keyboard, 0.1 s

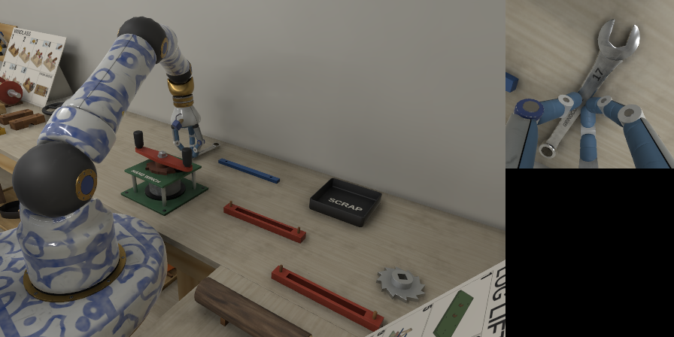R -179 499 1078, 9 99 -6, -80 11 58, 4, tips 0 -19 146, 4 1 145, -6 1 145. Base. Camera 517, 1 46 89, 100 -3 0

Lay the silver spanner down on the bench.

> z9 thumb 0 -3 2 index 4 2 4 middle -4 3 4
